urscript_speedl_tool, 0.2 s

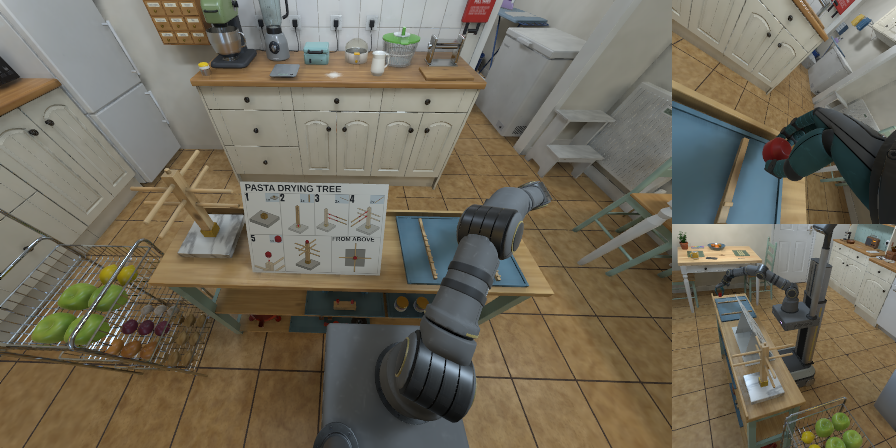R 550 605 524, 0 100 -2, 42 1 91, 26, tips 12 19 104, 18 58 105, 3 57 105. Base. Camera 686, 0 78 62, 100 0 0

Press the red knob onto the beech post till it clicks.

speedl(in_tool([0.175, -0.037, -0.106, 0.10, -0.06, -0.71]), a=5)
rq_move(222)
set_thumb([0.000, 0.005, 0.000])
set_index([0.000, 0.000, 0.000])
set_middle([0.000, 0.000, 0.000])
set_base([0.000, 0.000, 0.00])
